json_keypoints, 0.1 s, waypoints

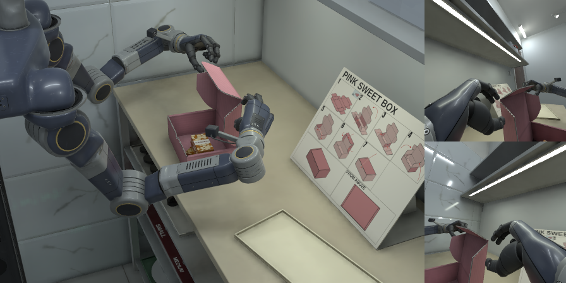R 550 -34 210, 8 89 -46, 60 32 73, 38, tips 15 20 125, 24 73 125, 7 73 125, -10 40 66, -22 39 59. L 554 273 211, 4 -89 -45, -59 34 -73, 37, tips 15 -21 125, 24 -73 125, 6 -73 126, -10 -40 66, -21 -39 59. Base. Camera 45 -1293 984, 27 80 -54, 95 -32 0
{"right": {"points": [540.3, -140.1, 264.6, 532.9, -43.1, 188.7, 567.5, -24.5, 231.0], "thumb": [14.8, 20.3, 124.6], "index": [23.7, 73.1, 125.1], "middle": [6.5, 73.1, 125.1], "ring": [-10.3, 40.5, 65.8], "little": [-21.6, 38.6, 59.2]}, "left": {"points": [548.4, 379.6, 265.2, 536.9, 282.5, 190.0, 570.5, 262.8, 232.2], "thumb": [14.8, -20.6, 124.6], "index": [23.7, -73.1, 125.5], "middle": [6.1, -72.9, 125.6], "ring": [-9.6, -40.3, 65.8], "little": [-21.1, -39.1, 59.4]}, "base": [0.0, 0.0, 0.000]}

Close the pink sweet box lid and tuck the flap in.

{"right": {"points": [542.0, -139.4, 256.6, 531.3, -43.4, 178.5, 570.9, -22.7, 225.2], "thumb": [14.8, 15.3, 124.6], "index": [23.7, 78.1, 125.1], "middle": [6.5, 78.1, 125.1], "ring": [-10.3, 40.5, 65.9], "little": [-21.2, 38.4, 59.3]}, "left": {"points": [550.5, 378.2, 257.4, 537.0, 282.2, 179.9, 574.9, 260.7, 225.8], "thumb": [14.8, -16.6, 124.6], "index": [23.7, -77.1, 125.5], "middle": [6.1, -77.9, 125.6], "ring": [-9.6, -40.1, 65.1], "little": [-20.9, -39.1, 59.5]}, "base": [0.1, -0.1, 0.000]}
